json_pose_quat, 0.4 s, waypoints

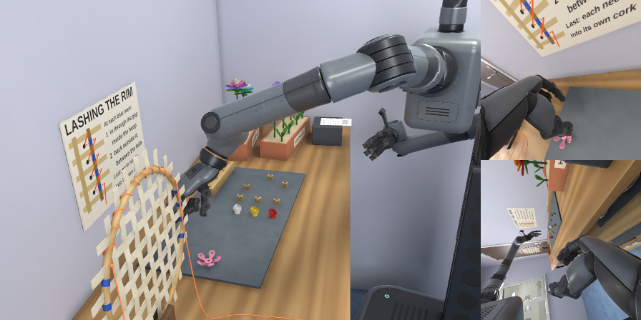R 217 -57 941, -34 83 44, 64 55 -53, 50, tips 17 13 124, 27 79 125, 6 80 125, -16 80 121. L 502 641 973, 2 -3 -100, -57 -82 1, 28, tips 17 -16 123, 26 -78 125, 6 -44 75, -13 -40 67. Base. Camera -25 1328 1491, 45 -79 -41, -88 -47 -5
{"right": {"position": [0.217, -0.057, 0.941], "rotation": [0.817, -0.417, -0.326, -0.228], "gripper": 0.050, "thumb": [0.017, 0.013, 0.124], "index": [0.027, 0.079, 0.125], "middle": [0.006, 0.080, 0.125], "ring": [-0.016, 0.080, 0.121]}, "left": {"position": [0.502, 0.641, 0.973], "rotation": [0.010, 0.955, -0.296, 0.013], "gripper": 0.028, "thumb": [0.017, -0.016, 0.123], "index": [0.026, -0.078, 0.125], "middle": [0.006, -0.044, 0.075], "ring": [-0.013, -0.040, 0.067]}, "base": [0.000, 0.000, 0.000]}

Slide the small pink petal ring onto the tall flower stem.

{"right": {"middle": [0.006, 0.081, 0.125]}, "left": {"position": [0.453, 0.663, 0.921], "rotation": [0.003, 0.961, -0.276, 0.000], "index": [0.027, -0.077, 0.125], "middle": [0.006, -0.044, 0.074]}}
